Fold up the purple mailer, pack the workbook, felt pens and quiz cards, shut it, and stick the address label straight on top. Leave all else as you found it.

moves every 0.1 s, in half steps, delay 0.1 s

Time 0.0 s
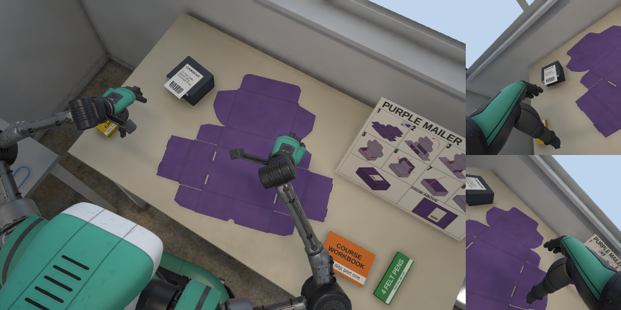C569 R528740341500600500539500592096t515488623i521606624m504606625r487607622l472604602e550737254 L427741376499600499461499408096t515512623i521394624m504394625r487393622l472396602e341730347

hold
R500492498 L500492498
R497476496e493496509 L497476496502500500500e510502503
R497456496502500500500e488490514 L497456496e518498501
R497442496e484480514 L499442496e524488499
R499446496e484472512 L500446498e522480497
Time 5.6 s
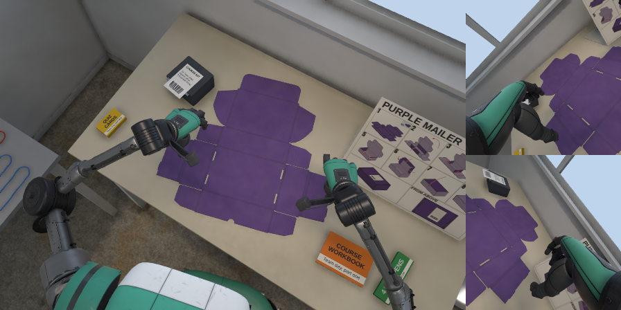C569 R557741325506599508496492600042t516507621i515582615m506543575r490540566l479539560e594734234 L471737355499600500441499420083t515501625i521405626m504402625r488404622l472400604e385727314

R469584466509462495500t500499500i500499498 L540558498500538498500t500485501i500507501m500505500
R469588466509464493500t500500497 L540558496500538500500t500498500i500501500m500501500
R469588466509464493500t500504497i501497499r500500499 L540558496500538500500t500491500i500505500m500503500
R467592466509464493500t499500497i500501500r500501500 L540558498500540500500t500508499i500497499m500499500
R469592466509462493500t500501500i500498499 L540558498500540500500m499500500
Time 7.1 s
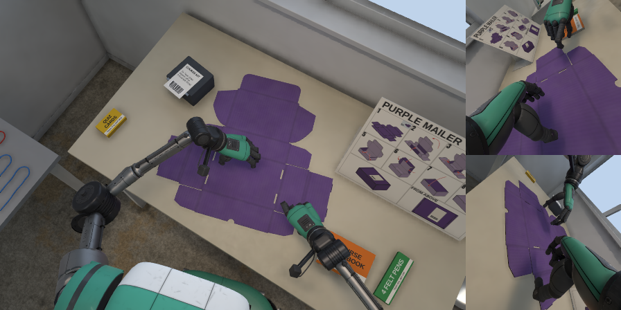C569 R542782311506596526440483578035t515513611i515582611m506543574r490540566l479539559e596727208 L502781353500600500400500510080t515500624i521406625m504405625r488405622l472404607e408746314

L500500500
hold
hold
hold
Re497512494
Re491530491
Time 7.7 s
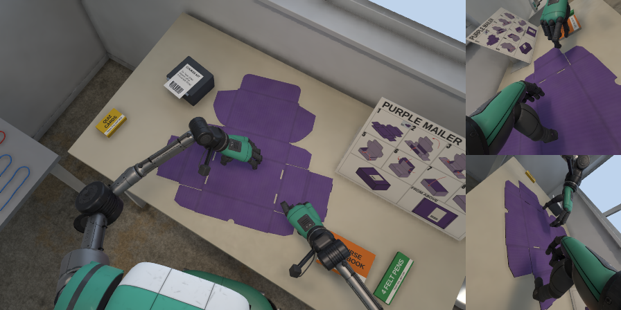C569 R542782311506596526440483578035t515513611i515582611m506543574r490540566l479539559e596727208 L502782353500600500401500511080t515500624i521406625m504405625r488405622l472404607e409747314

Re486544488
R502500500e482552486
Re476562485
Re472562486
R500500498
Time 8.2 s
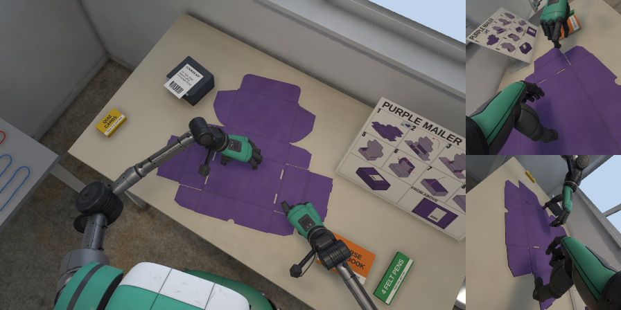C569 R543782311506596526440483578035t515513611i515582611m506543574r490540566l479539559e592738205 L502782353500600500401500511080t515500624i521406625m504405625r488405622l472404607e409747314

hold
hold
hold
R498530500 L501532496
R494558499 L501562494
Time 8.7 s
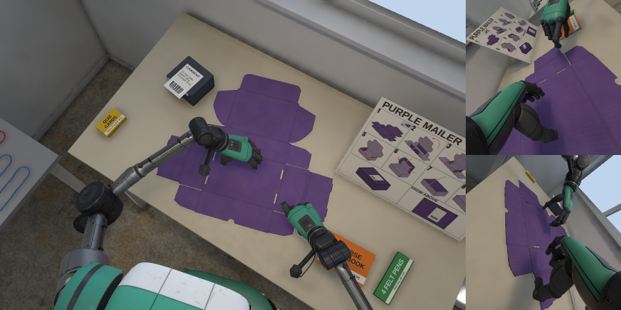C569 R543783311506596526440483578035t515513611i515582611m506543574r490540566l479539559e590743204 L502782353500600500401500511080t515500624i521406625m504405625r488405622l472404607e409747314

R494562499 L501570494
R498542500 L502552500
R500528498 L500540500
R500520498 L498540498
L496542499t499499500
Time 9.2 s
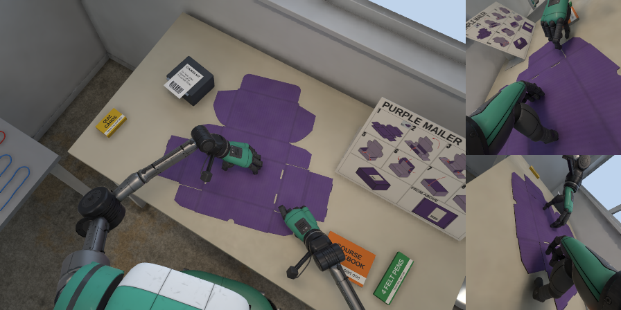C569 R542794311506596526440483578035t515513611i515582611m506543574r490540566l479539559e587747203 L503793353501600501401501511080t516502624i521406625m505407625r488405622l472404607e410751312

Rt501498501 L494542501
R501508506 Lt500497501m500497501
Rt502497502 Lm500496501
Rt503497502 Lt500496501
R497508507 L494540501m500495502
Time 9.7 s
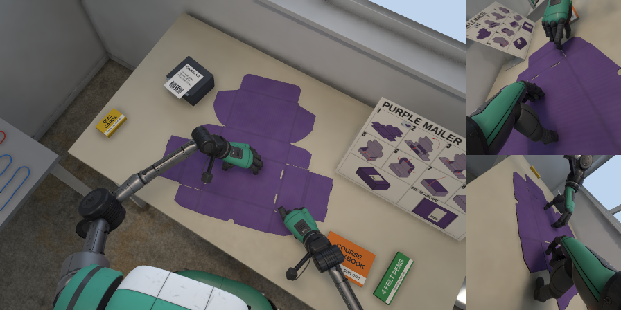C569 R542794310507596527440483578034t514514610i515582611m506543574r490540566l479539559e587748203 L503793352501600501401501511081t515503624i521406625m504408624r488405622l472404607e411751312

R489506510t503497502 L494534501t500496501
R483506510 L494530501t500495501
R481504511t504498502 Lm499494502
R483504510
Rt504499502 Lt500495501
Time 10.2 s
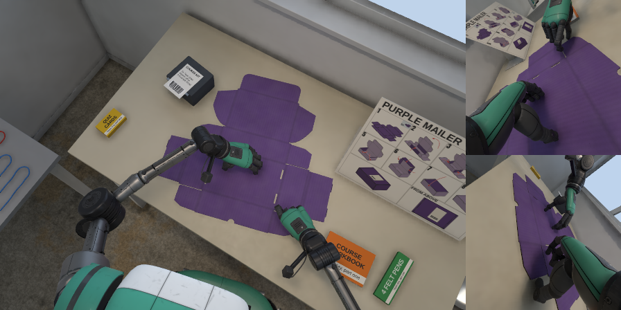C569 R539794311507596526440483578036t514512611i515582611m506543574r490540566l479539559e586751205 L503793352501600501401501511080t515502624i521406625m504407625r488405622l472404607e410751312

Lm499494501
Rt504501501 Lm499493501
Rt505501501 Lt500495500
Rt505501500 Lt500495500
R495508505t505502500
R493508505 Lm499493501
R491508505
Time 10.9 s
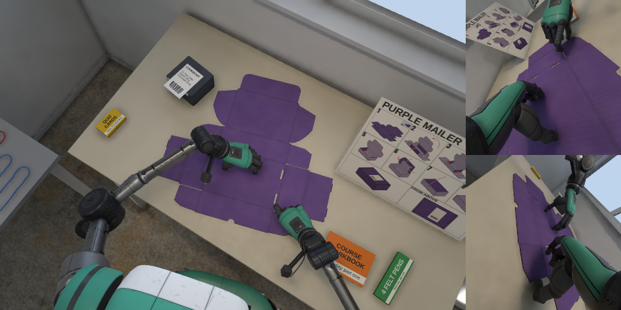C569 R538794312507596526439483578037t514510612i515582611m506543574r490540566l479539559e585752205 L503793352501600501401501511080t515501624i521406625m504407625r488405622l472404607e410751312

R491508505t506503500 Lt500494501m500492501
R491508505t506504499
Rt507504499
Rt507505499
Lm499491501
Rt508506499
R493508505501502506500
R497506505502502512500t508506498
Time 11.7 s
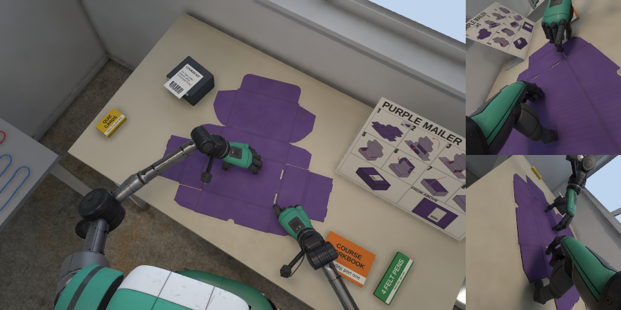C569 R538794312507596526439483578038t513510612i515582611m506543574r490540566l479539559e585752206 L503793352501600501401501511080t515501624i521406625m504407625r488405622l472404607e410751312

R499500504505502518500t509507498 Lt501493501
R497492505507502523500 Lm499490501
R497482507507502523500e504488483
R495474507507502519500 Lm500493501
R489468508504502516500t503506499 Lt503493501m500494501
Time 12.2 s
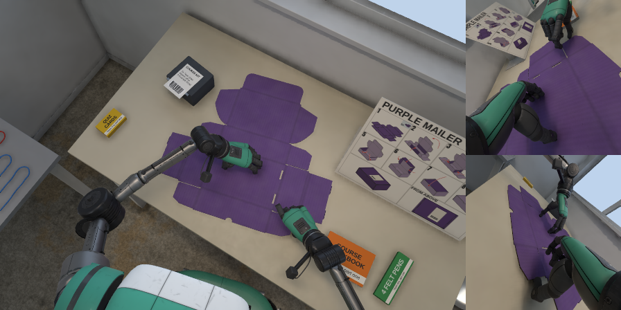C569 R538791312493595530443472577036t518512611i515582611m506543574r490540566l479539559e587749203 L503793353501600501401501511082t513501624i521406625m504404625r488405622l472404607e410751312

R483464510504500512500
R477464511t501505499 Lt504492501
R475464512t496498501 Lm499495501
R491470507498500502500t495496501 Lt505493501m499496501
R524484497495498505500t496496501
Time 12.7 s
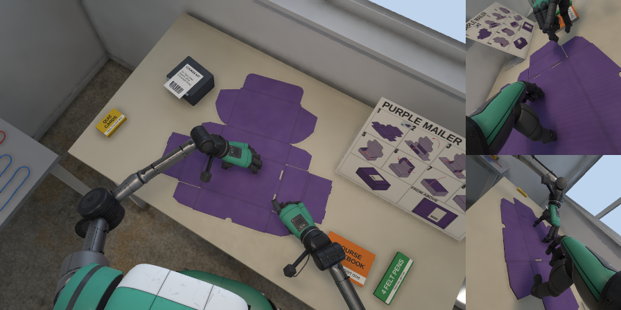C569 R532782313488594532444467576032t518516610i515582611m506543574r490540566l479539559e587749204 L503793353501600501401501511081t513501624i521406625m504403625r488405622l472404607e410751312

R547512489495494507500 Lm499497501
R547546489495492507500 Lt506493501m499498501
R529560494493490507500 Lm499498502
R506554501493490507500
R487534508493490509500 Lt507492501m499499501
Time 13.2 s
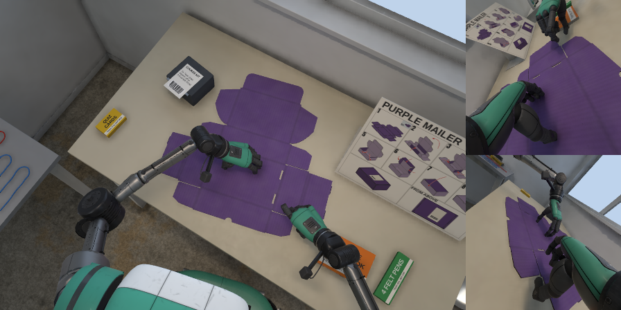C569 R540789311481595526441467574035t516513611i515582611m506543574r490540566l479539559e589743202 L503793353501600502401501511082t513501624i521406625m504404625r488405622l472404607e410751312

R475516512493490509500 Lm499499501
R469490512494492511500 L497532496497500505500
R464462515498496514500 Lt507492501
R456448518500500516500 Lm499500501
R447448522504500512500 Lt507491501
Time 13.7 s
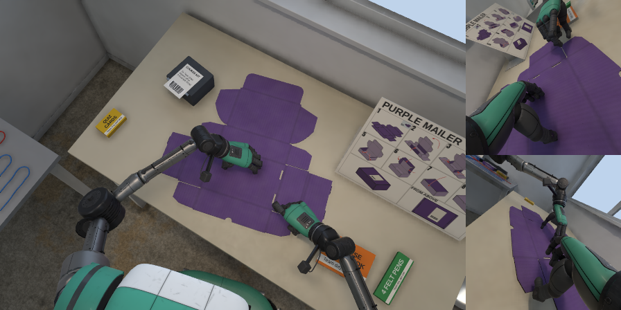C569 R532787313470593522440464572035t516513611i515582611m506543574r490540566l479539559e587750206 L503793353501600502401501512082t514501624i521406625m504404625r488405622l472404607e410751312

R435464524505498507500 Lt508491501
R427480525503496504500 Lm500501501
R425502525498494500500 Lm500501502
R427522525495490497500
R436544521493488493500 Lm500502502
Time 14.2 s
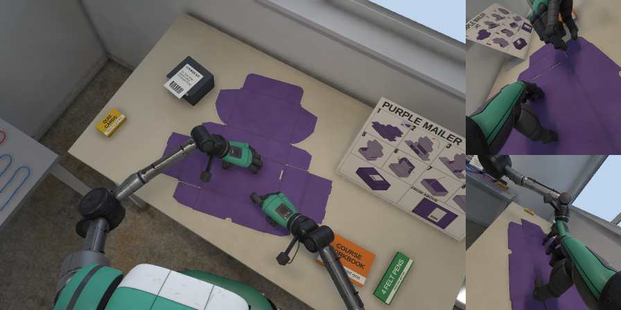C569 R515781318466592521439461570035t516513611i515582611m506543574r490540566l479539559e583757216 L503793353501600502401501512082t514501624i521406625m504404625r488405622l472404607e410751312

R448558516490488489500 Lt508490502
R465554511491490491500 Lm499503501
R485530506
Lt505494501i500501500m500501501
Lt502493500i500503500m500501500
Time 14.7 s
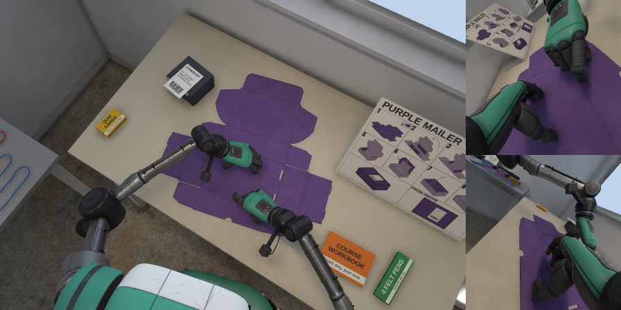C569 R506792320470595513432469567035t516513611i515582611m506543574r490540566l479539559e576765226 L503793353501600502401501512082t514502625i521406625m504404625r488405622l472404607e410751312

Lt501489501i500506501m500502500
R500502502 Lt501486501i500506501m500503500
Lt502488501i500504501
R522496497501506494500 Lt502492501i500502501m500502501
R561488487506514483500 Lt502493501i500502500
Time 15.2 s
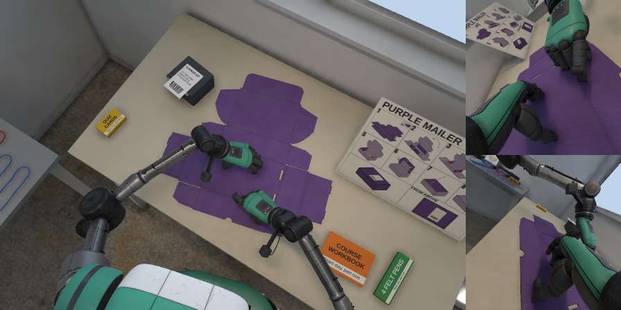C569 R506792320471595514432469567035t516513611i515582611m506543574r490540566l479539559e576765226 L503793353501600501401501511081t513502624i521407626m504404625r488405622l472404607e410751312

R592486477508520475500 Lt502494501i500501500
R601490471508520471500 Lt502493501i500502500
R603496469506520469500
R603498471506522469500 Lt502494501i501501500
R585506476504520475500
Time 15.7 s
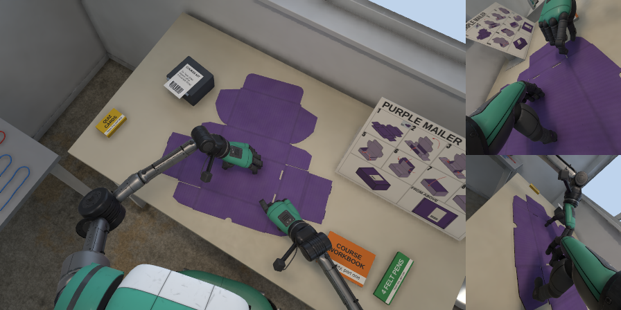C569 R529789313496597523438479576035t516513611i515582611m506543574r490540566l479539559e586753213 L503793353501600501401501511081t513502624i520408626m503405625r488405622l472404607e410751312

R555524486504512485500 Lt502495501i501500500
R525534494501506494500
R510532501 Lt502496500m500501500
R502522502 Li500499500
R501512504500500498500
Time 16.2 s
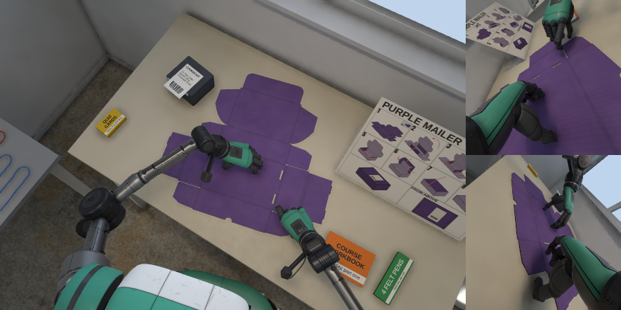C569 R539794310507596526443482580035t515513611i515582611m506543574r490540566l479539559e589745205 L503793353501600501401501511081t513502624i521408625m504405625r488405622l472404607e410751312

Lt502497501
Rt500499501
hold
R501506504t500498501 L496530499i501499500m501501501
R495506507
R487504508t501498502
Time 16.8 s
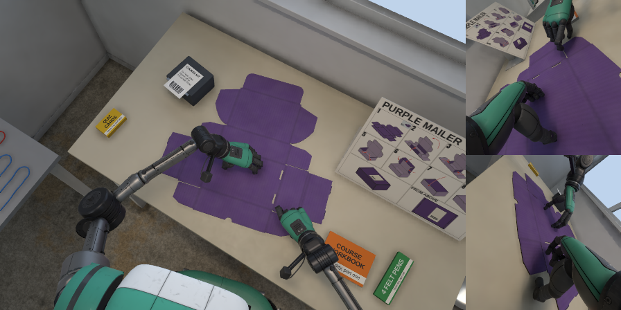C569 R539794310508596526443483580034t515513610i515582611m506543574r490540566l479539559e589746205 L503793353501600501401501511081t513502624i520407625m503405624r488405622l472404607e410751312

R481504511
R479504509
R487506508
R493506505t503500501
Rt504502500
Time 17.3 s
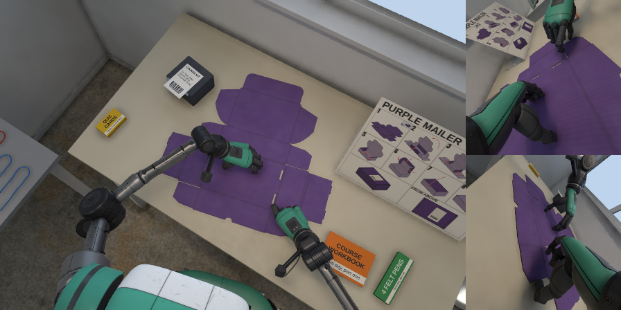C569 R536794312508596526443484580038t512510612i515582611m506543574r490540566l479539559e587750207 L503793353501600501401501511081t513502624i521408625m504405625r488405622l472404607e410751312

Rt505502500
Lt502498500
R495508505501500506500t506503500
R495506505504500512500
R495502505507502517500t507504499
R495494505507502521500
R493484505507500523500t507505499e506484483
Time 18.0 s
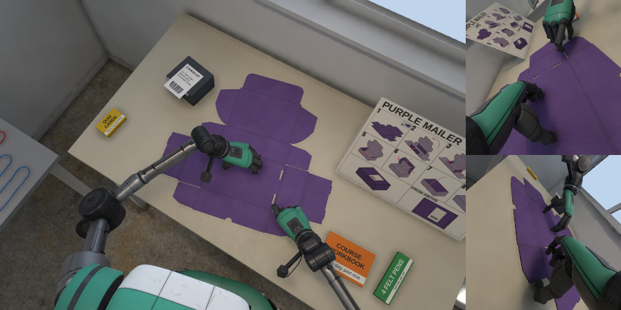C569 R536793312504596528443479580038t513510612i515582611m506543574r490540566l479539559e588748206 L503793353501600501401501511081t513503624i521408625m504405625r488405622l472404607e410751312

R493474507507500521500t506505499
R489468508507502517500t505506498
R483466509504502512500
R475464512t503505498
R474462514t497499500
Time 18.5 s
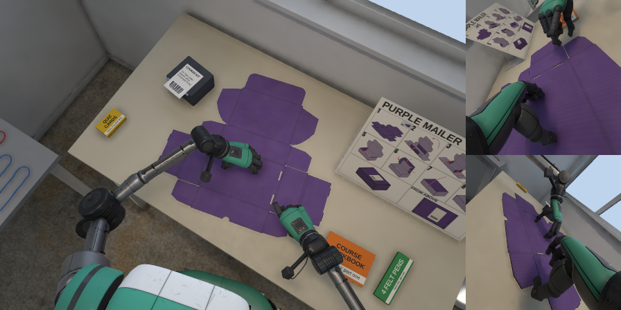C569 R534787312490594532447467579033t520515611i515582611m506543574r490540566l479539559e589744204 L503793353501600501401501511082t512503624i521407625m504406625r488405622l472404607e410751312

R491470507498498502500t495497501
R523486495497496505500
R545512489495494507500
R545546487495492507500
R529560494493490507500
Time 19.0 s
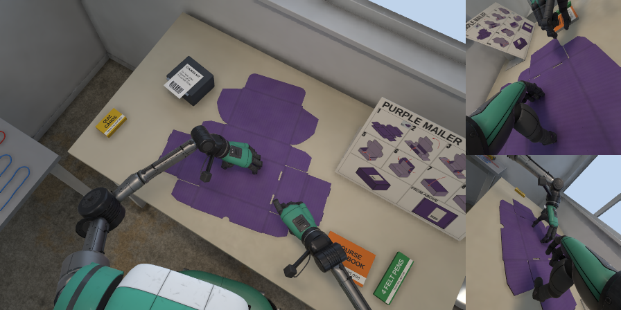C569 R534782312486594530447467578035t515513611i515582611m506543574r490540566l479539559e592738204 L503793353501600501401501511082t512503624i521407625m504406625r488405622l472404607e410751312

R506556501493490509500
R485534508493490509500
R473516510493490509500
R469490512495492511500
R466462517498496514500
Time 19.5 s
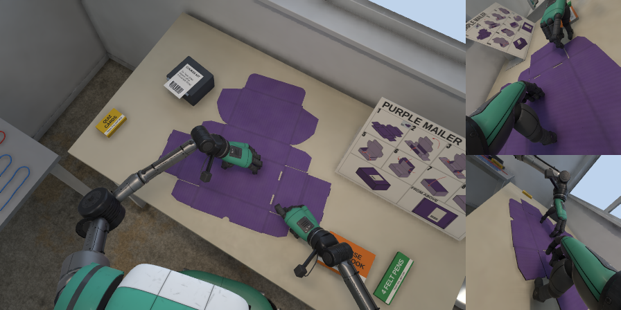C569 R535792311477594524442467575035t515513611i515582611m506543574r490540566l479539559e591743206 L503793353501600501401501511082t512503624i521407625m504406625r488405622l472404607e410751312

R456446520502500516500
R447448522504500512500
R435464526505498507500
R427480529502496502500
R425502529498494500500
